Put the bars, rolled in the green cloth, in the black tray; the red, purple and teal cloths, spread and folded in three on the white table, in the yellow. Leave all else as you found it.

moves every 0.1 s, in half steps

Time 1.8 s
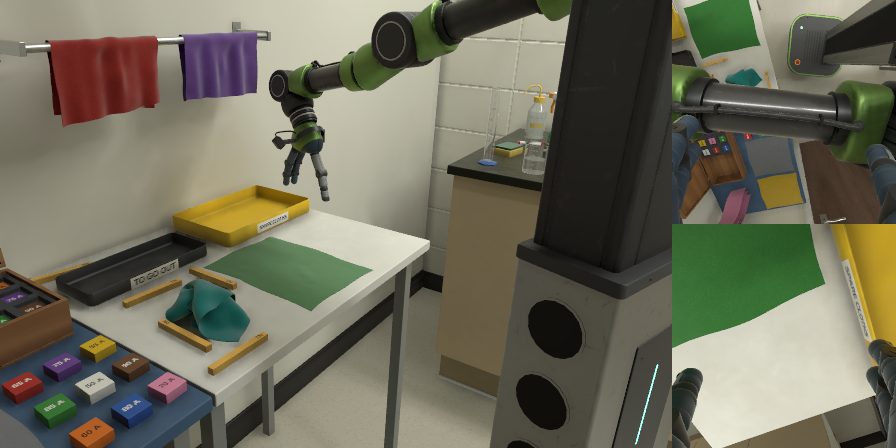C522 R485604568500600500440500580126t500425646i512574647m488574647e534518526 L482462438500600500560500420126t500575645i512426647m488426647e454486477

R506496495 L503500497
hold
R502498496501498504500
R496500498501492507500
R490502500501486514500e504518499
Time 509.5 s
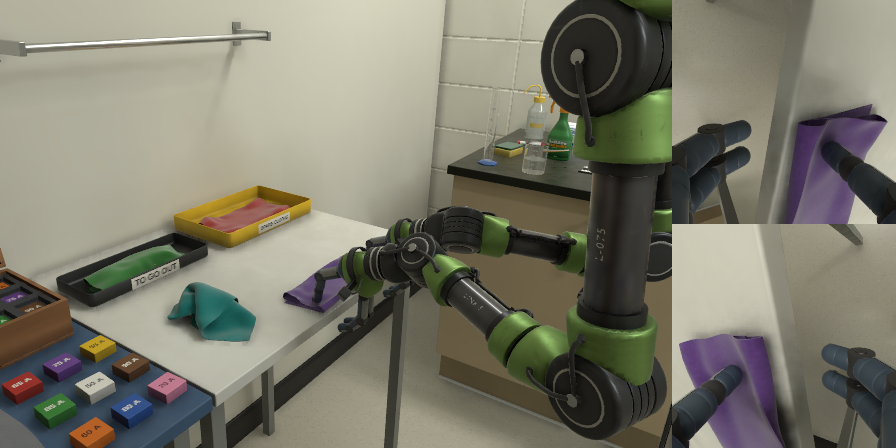C522 R526640523456585530565553445063t500458645i512538646m488537646e647606491 L501640485457585530426447541056t500539645i512466646m488466646e581606387

R511502494506500508500t500507500i500495500m500495500 L508502494505500509500t500499500i500500501m500501500
R511500494506500508500t500516498i500490499m500490499 L508500494505500509500t500490499i500506499m500506499
R511498494508500509500t500504500i500496500m500496500 L509500492508500509500t500497501i500502501m500501501
R512498493506500511500t500499500i500497500m500497500 L509500492508500509500t500495500i500503500m500503500
R512500493506500511500t500507499i500495499m500495499 L508500491508500509500t500486497i500511498m500510498
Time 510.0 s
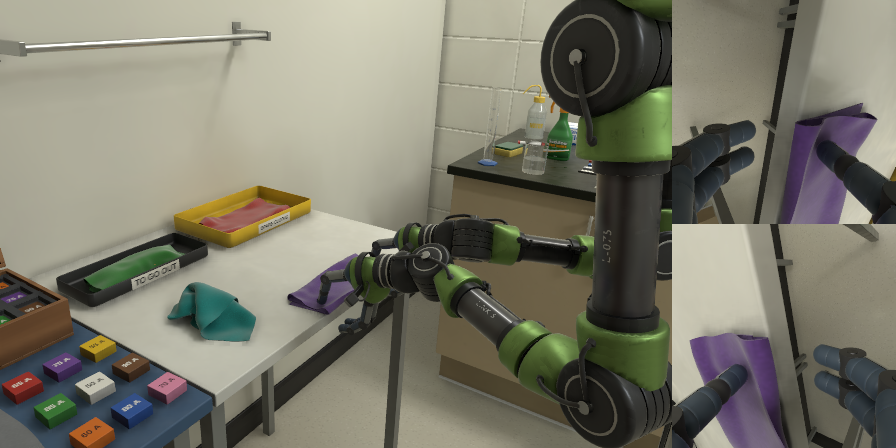C522 R528640521451580534561560448052t500462646i512531646m488531646e652606491 L502640484451580534430440538047t500534645i512470647m488470646e583605382

R511498494506500511500t500504500i500497500m500497500 L509498492508500509500t500495500i500504500m500504500
R512498495508500509500t500505500i500497500m500497500 L509498492506500511500t500496501
R511496494506500508500t500504501i500497501m500497501 L509500492505500509500t500497500i500502500m500502500
R509496495506500508500t500505500 L508498494505500509500t500485496i500511497m500511497
R509496495504500507500t500505500i500496500m500496500 L506498495505500506500t500495500i500504500m500504500
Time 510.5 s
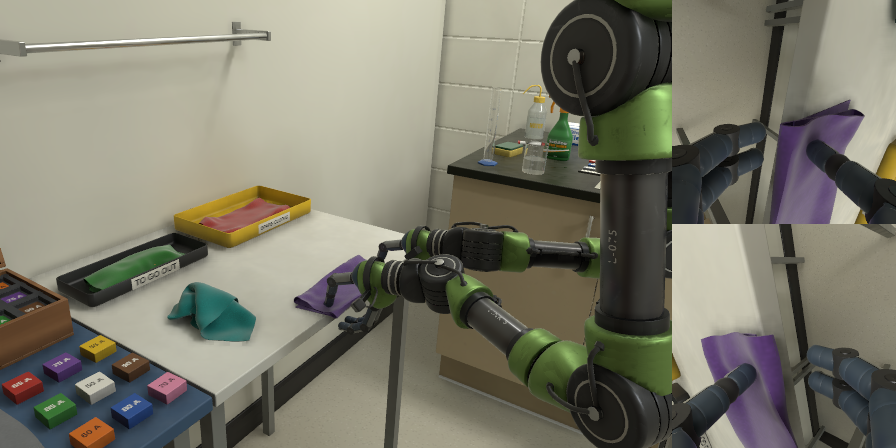C522 R530639521446575538556566451039t500470646i512526647m488526647e656605492 L504639483445575538434434536027t500524644i512480645m488479645e584604378

R507498496504500507500t500505500i500495500m500495500 L506498495505500506500t500497501i500501501
R507498496504500505500t500505500i500495500m500495500 L505500496504500505500t500498500i500500501m500500501
R505498496504500505500t500505500i500495500m500495500 L505500496t500485495i500511497m500511497
Rt500505500 L503500497501500502500t500498500i500500501m500500501
Rt500505500 Lt500490497i500507498m500506498
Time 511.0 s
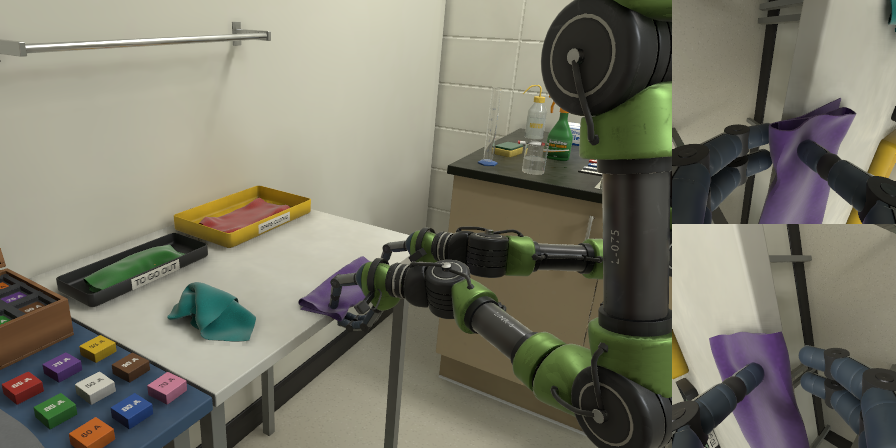C522 R531639520443572539554569452027t500476646i512520646m488520646e658604492 L505639482443572540436431534019t500520644i512484645m488483645e584603376

Rt500506498i500496499m500496499 Lt500481493i500513496m500512496
Rt500504500i500499500m500499500 Lt500479491i500516494m500515494
Rt500506498i500496499m500496499 L499504498t500485494i500510497m500510497
Rt500502500i500501500m500501500 Lt500494499i500504499m500503500
Rt500504499i500498500m500498500 Lt500500502i500500501m500500501
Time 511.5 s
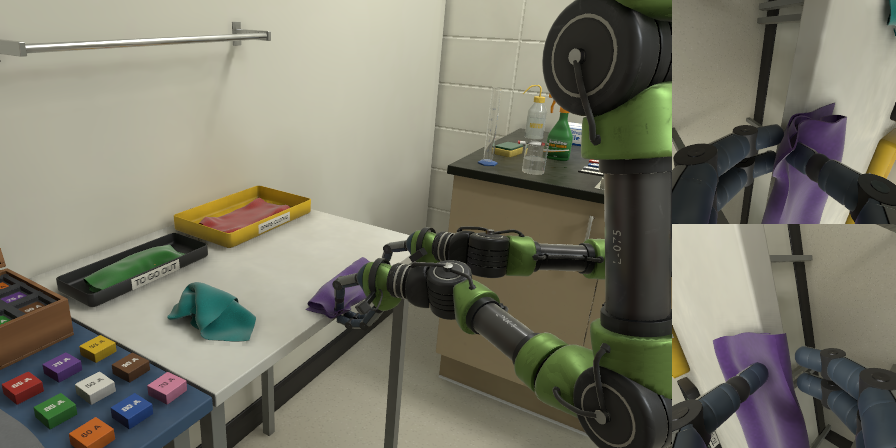C522 R531639520442572539554569452022t500479645i512517646m488517646e658604492 L505638482443572540436431534001t500508640i512491644m488490644e584603376

R501500502t500511496i500492498m500492498 L496502501500500500500t500497500i500504499m500504499
R500498503501502502500t500521491i500484494m500484494 L496500501501500502500t500497500m500505499
R500496503t500529485i500478490m500478490 L496496501503500503500t500489496i500512495m500512496
R500494503501500502500t500525487i500481491m500482492 L496492501t500483492i500517492m500516493
R500492503t500519490 L496490501t500482490i500519491m500518491
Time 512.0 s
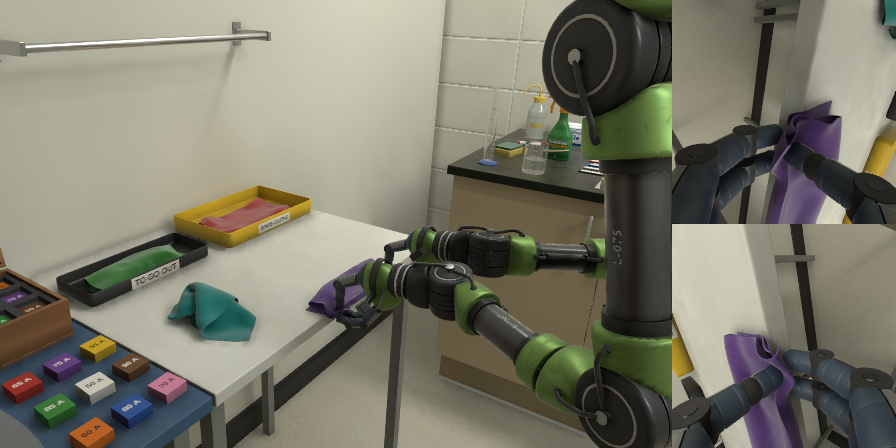C522 R531637520442571540553570453000t500492640i512508643m488509643e658604492 L505637482442570541438429533000t500507640i512491644m488490644e585603376

R500488503t500518491i500485493m500484493 L494488502t500481490m500518491
R500490503 L496488501
Ri500484493
R501496502m500483492 Li500519491m500519491
Rt500518491 Lt500481489
Ri500483492
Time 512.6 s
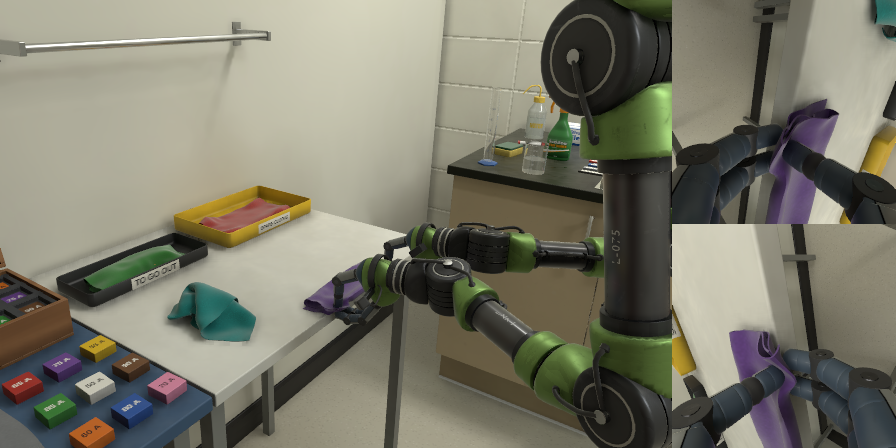C522 R531636520442571540553570453000t500493641i512508644m488509644e659604492 L504636482442570541437429533000t500507641i512491645m488491644e585603376

Rm500482492
Rt500518490
hold
Rt500519490i500482492m500481491
hold
R503496500 L499496498
R503490500t500520489i500482491 L499490498
R501480502501502502500i500481491 L499480498501498502500
R500470500 L499470498
R500462500501502504500 L500462500503498503500
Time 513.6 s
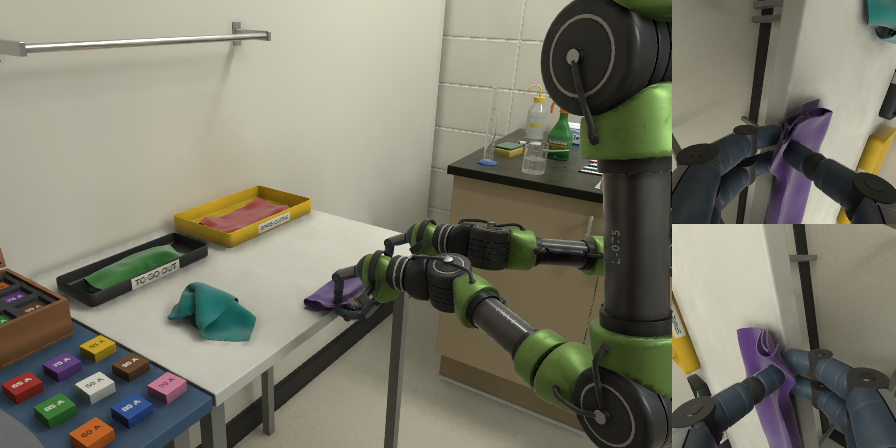C522 R531633520442570541552571453000t500493641i512508645m488509645e659604492 L504633483442570541438429532000t500507641i512491645m488491644e584603376

R502458499501502504500m500480490 L500456500503498503500
R500454500502502506500 L500454500505498503500
R498454501502502506500i500481490 L497454500505498503500
R494452505504502507500 L494452502507498505500
R489450509502502509500 L488448507507498505500
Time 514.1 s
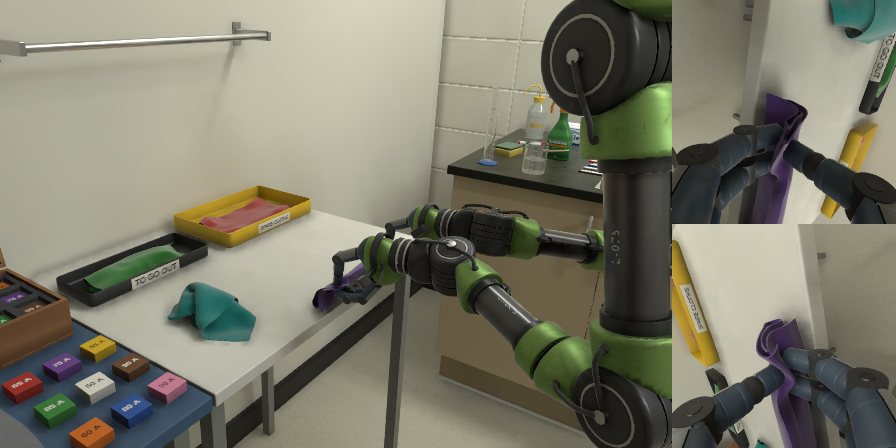C522 R530624520439567542549573453000t500493641i512508645m488508645e658604493 L504624483440567543439427529000t500507641i512491645m488491644e584603376

R483448511503502510500 L483446511508498506500
R479446515505502512500 L479446515509498508500
R474448519506502511500 L476450517509498508500
R471454521505502512500 L472456520509498508500
R467460527505502512500 L465460526509496508500
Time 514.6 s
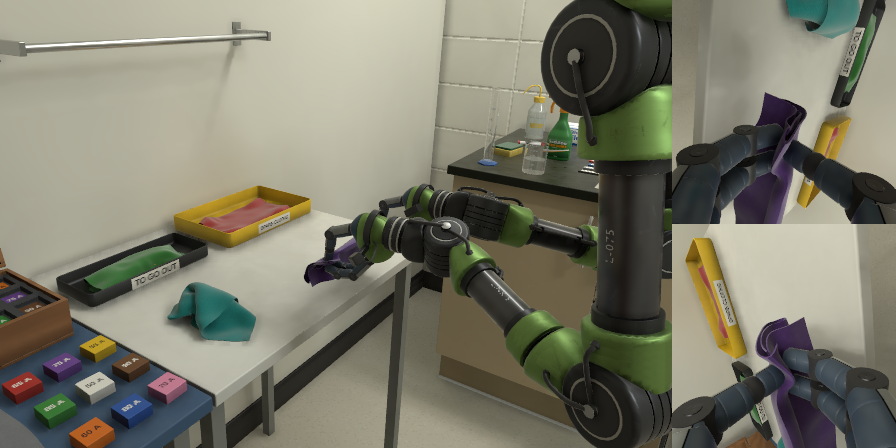C522 R525613524435561545542578454000t500493641i512508645m488508645e654605492 L499613487436561546442422524000t500507641i512491645m488491644e583605380

R458464534505502512500 L457464533509496508500
R450466543505504512500 L449464542509498508500
R444468551505502512500 L444466548509498508500
R443470554505502512500 L442470552508498509500
R447474551505502509500 L444474551508498509500
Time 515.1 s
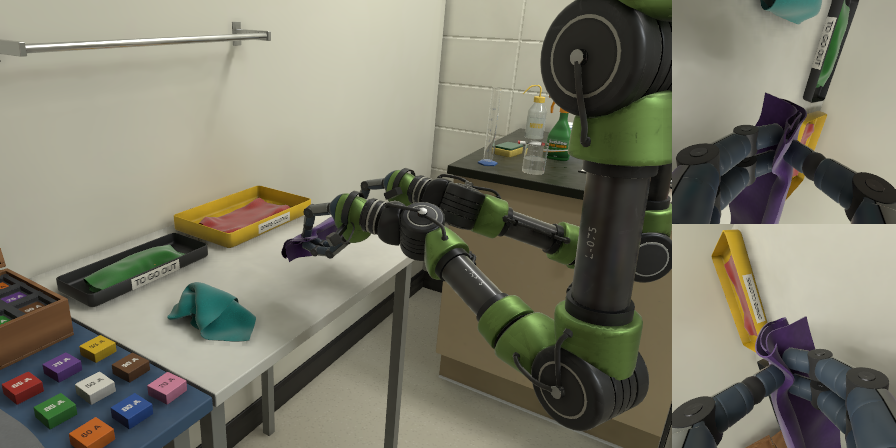C522 R514605533431554548535583456000t500493641i512508645m488508645e642607491 L487605496431554548447417517000t500507641i512491645m488491644e577607393

R456478544504502507500 L453478544506500508500
R468482534504502507500 L467482532507500505500
R481488521 L480488519
hold
hold
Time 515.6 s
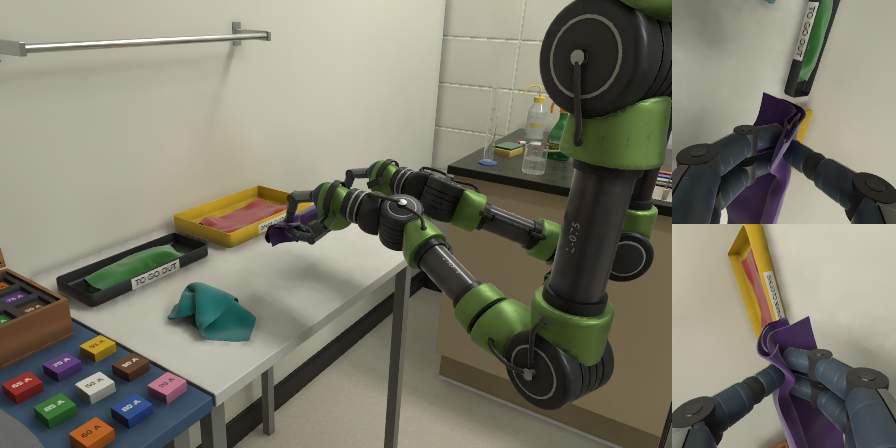C522 R506602541429550550531585458000t500493641i512508645m488508645e635607492 L480602503429550550449415514000t500507641i512491645m488491644e573607401

hold
hold
B502499500
B509494500
B520486500
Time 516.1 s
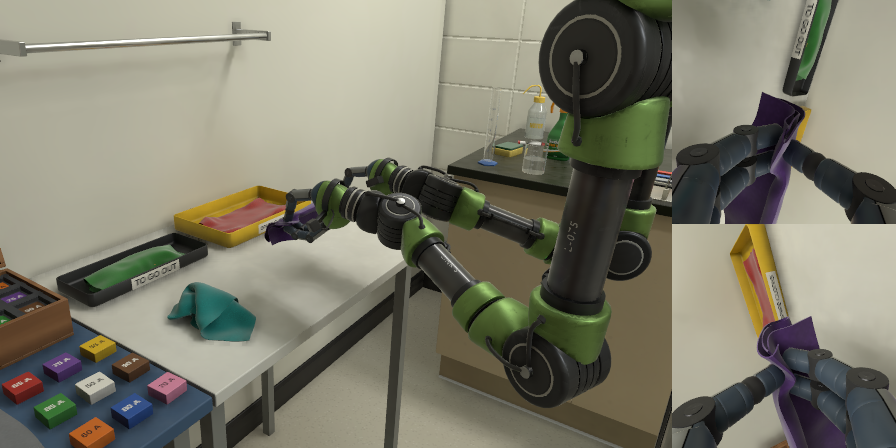C522 R505601542429550550530586458000t500493641i512508645m488508645e634607493 L479601505429550550450415514000t500507641i512491645m488491644e572607403

B532477500
B541471500
B547466501
B550464501
B550465500
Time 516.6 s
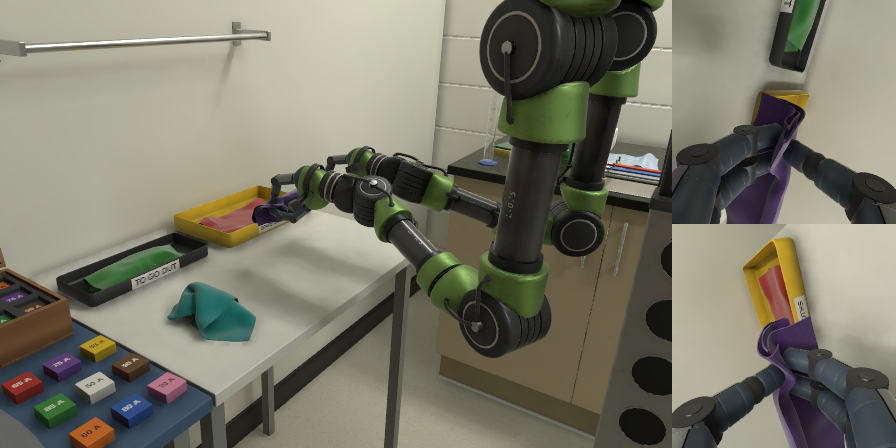C522 R495602571429550549531585458000t500493641i512508645m488508645e624607518 L469602533429550550449415514000t500507641i512491645m488491644e563607428

R505498496 L503498495 B546468500
B538473500
B529480501
B518488500
hold
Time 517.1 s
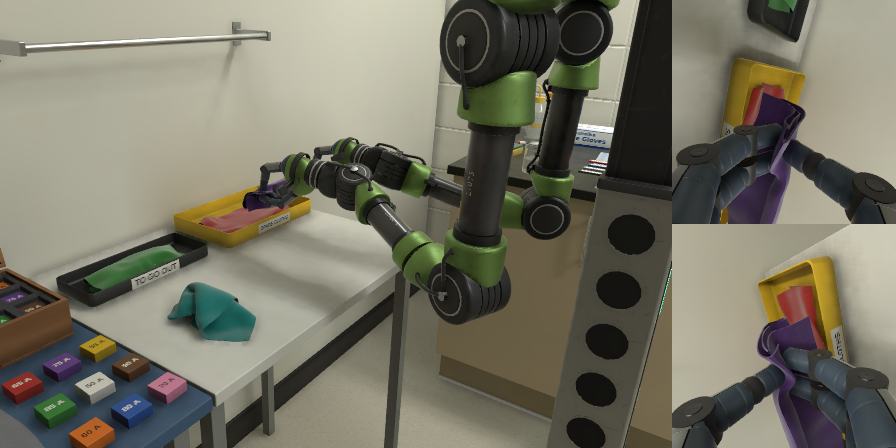C522 R488602589429550549531585457000t500493641i512508645m488508645e617607539 L462602552429550549449415514000t500507641i512491645m488491644e555607448

hold
hold
hold
hold
hold
